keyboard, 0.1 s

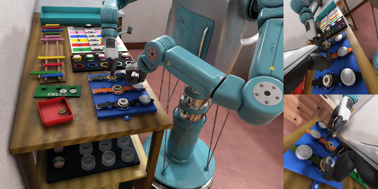R -73 455 783, -1 100 0, 12 0 -99, 16, tips 17 25 107, 17 68 108, 7 44 63. L 22 440 653, 1 100 -1, 66 -2 -75, 0, tips 33 -78 94, 29 -110 121, 5 -40 64. Base. Camera 1297, 6 57 82, 99 -11 0

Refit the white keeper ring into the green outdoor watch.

R> f4 i2 x15
